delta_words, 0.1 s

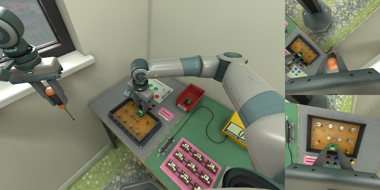R -9 567 398, 0 100 1, -73 0 69, 45. L -311 371 294, 1 100 0, -98 0 -21, 29. Base. Head -12 49. Camera 630, 0 75 66, 100 0 0

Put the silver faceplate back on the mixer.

R right 32 up 17 away 29 tipaway 0 close 15 L right 0 close 29 B500500500 E500500
